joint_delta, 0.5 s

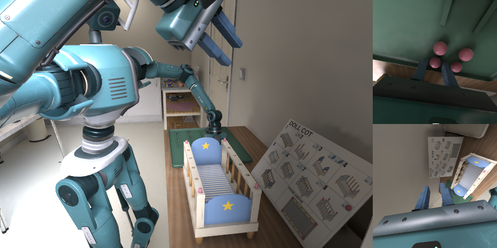R joints 90 67 -48 102 -71 79 84, 480 -264 1342, 52 59 -61, -44 -43 -79, 26. L joints 74 62 -115 97 -91 37 -38, 415 295 818, 12 -29 -95, 93 37 0, 37. Torso joints 481. Base. Camera 504 -654 1352, -23 91 -35, 97 25 0

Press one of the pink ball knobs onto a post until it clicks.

L491491502484512497487463 B500500500
